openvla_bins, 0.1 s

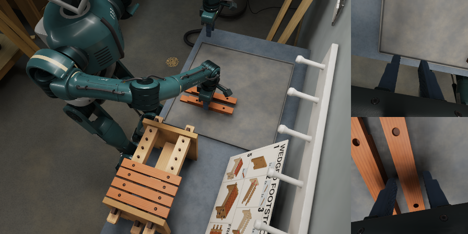R 138 -61 1201, 7 51 86, -38 81 -45, 42. L 151 -373 1223, 7 50 86, -39 81 -44, 30. Base. Camera 1863, -7 -51 -86

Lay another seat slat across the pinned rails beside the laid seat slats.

128 128 128 129 127 129 4 128 128 128 128 128 128 69 128 128 128
